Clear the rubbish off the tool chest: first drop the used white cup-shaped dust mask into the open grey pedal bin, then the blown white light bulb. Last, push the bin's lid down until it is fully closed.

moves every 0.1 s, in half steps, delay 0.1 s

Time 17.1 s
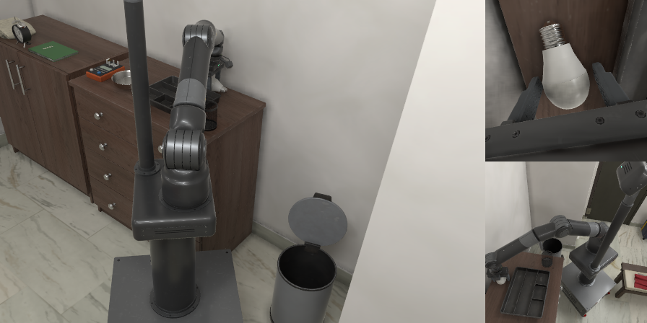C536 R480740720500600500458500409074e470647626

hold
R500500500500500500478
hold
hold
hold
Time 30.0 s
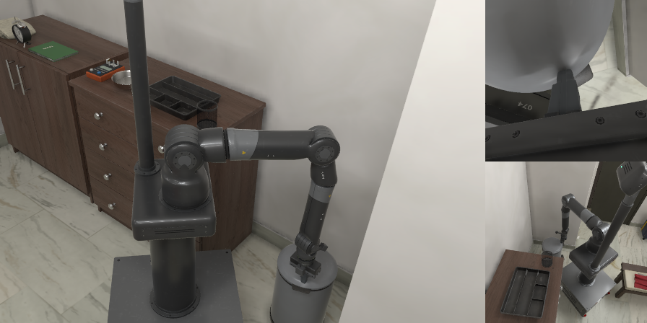C536 R579854539509599505578497437000e571695543

R487464499
R484444500498500499540
R474426499500500500540
R473416500500500500540
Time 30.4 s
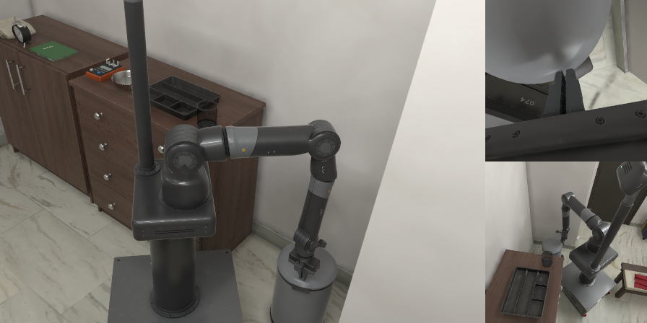C536 R576847538509599505577496437009e571688544

R473420497499500502540
R477434499499500502540
R483454498500500500540
R490470499500500500540
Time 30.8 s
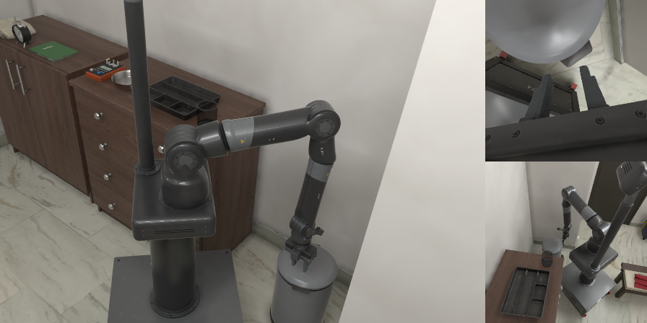C536 R571831538509600504577496437045e568673546

R496486502500500500540
R500496500502500501540
R500500500502500501539
hold
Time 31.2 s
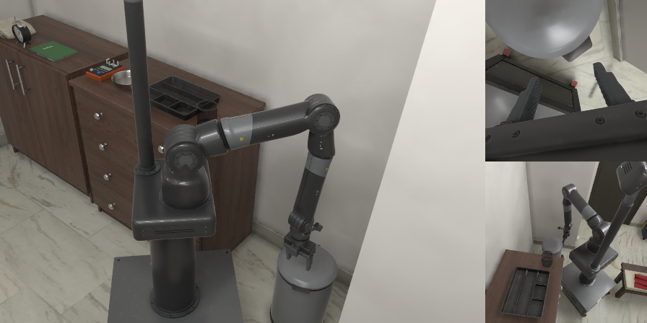C536 R570828538509599505577496437081e567669546

hold
hold
hold
hold
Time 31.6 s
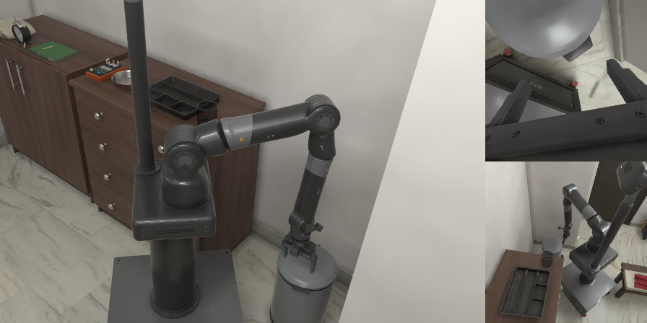C536 R570828538509600505577497437110e567669545

hold
hold
hold
hold
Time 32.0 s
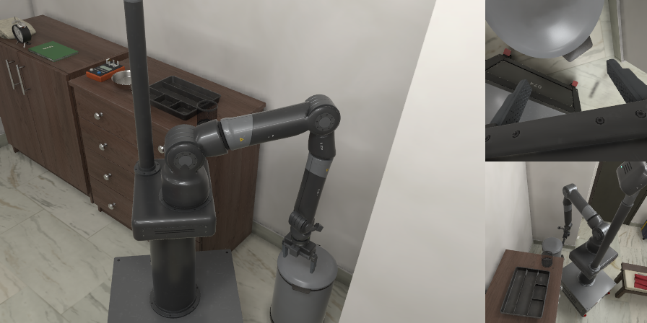C536 R570828538509600505577497437110e567669545

hold
hold
hold
hold
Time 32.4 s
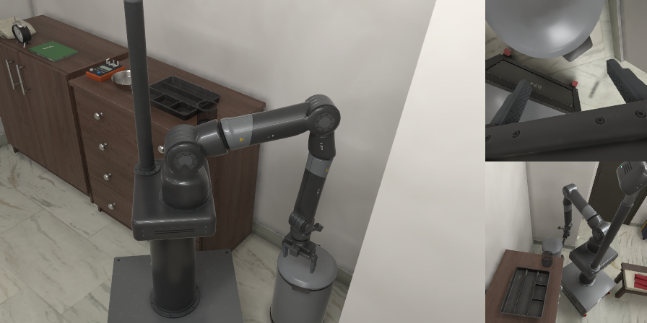C536 R570828538509600505577497437110e567669545

done
